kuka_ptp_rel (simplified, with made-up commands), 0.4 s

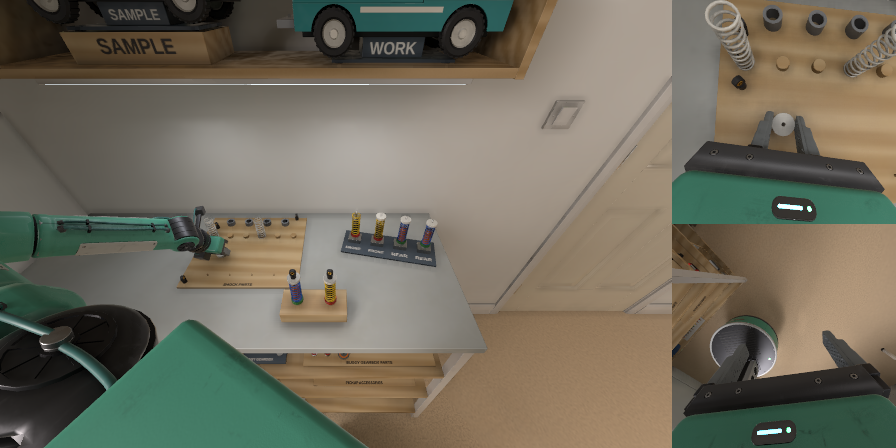R joints 12 78 -16 125 -102 94 -142, 413 -427 145, 0 0 -100, 0 -100 0, 110. L joints 72 99 -108 105 53 -31 -127, 421 668 30, 46 20 -87, 39 -92 0, 31. Torso joints 661. Base. Head 31 41. Camera 125 44 660, 64 38 -66, 51 -86 0

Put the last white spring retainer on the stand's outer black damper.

R: PTP_REL {A1 0.16, A2 -0.17, A3 -0.09, A4 -0.10, A5 -0.07, A6 0.16, A7 -0.05}
L: PTP_REL {A1 1.25, A2 -2.93, A3 4.09, A4 3.88, A5 -1.12, A6 -8.00, A7 4.08}
L: GRIP(21.8)
